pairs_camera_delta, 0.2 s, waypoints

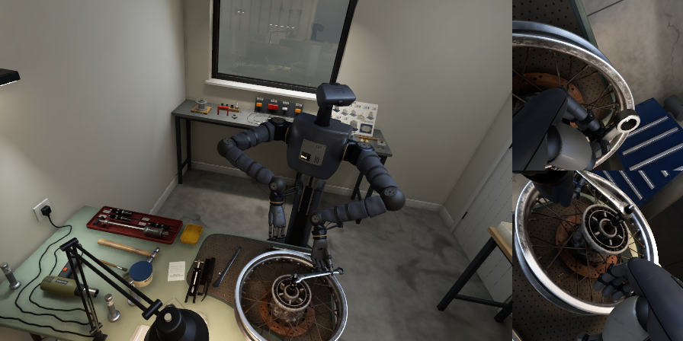R 96 277 1305, -14 73 67, 16 68 -71, 57, tips 15 11 124, 21 83 125, 4 83 125, -12 84 122, -28 85 109. L 305 416 1167, 15 65 -75, 7 -76 -65, 0, tips 16 -38 124, 21 -52 126, 5 -52 125, -12 -52 121, -27 -47 108. Base. Camera 1157, 11 -83 -54

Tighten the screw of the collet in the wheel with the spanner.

R: position x=+13 y=+28 z=+14 rotation rx=+0.0 ry=+2.2 rz=+1.4 grip=+1 thumb thumb_x=+0 thumb_y=-1 thumb_z=+0 index index_x=+0 index_y=+0 index_z=+0 middle middle_x=+0 middle_y=+0 middle_z=+0 ring ring_x=+0 ring_y=+0 ring_z=+0 little little_x=+0 little_y=+0 little_z=+0 | L: position x=-3 y=+2 z=-4 rotation rx=-0.2 ry=+0.3 rz=+0.4 thumb thumb_x=+1 thumb_y=-43 thumb_z=-26 index index_x=-3 index_y=+32 index_z=-20 middle middle_x=+0 middle_y=+10 middle_z=-6 ring ring_x=+1 ring_y=+7 ring_z=-4 little little_x=+0 little_y=+0 little_z=+0 | base forward=+0 left=+0 turn_left=+0.0
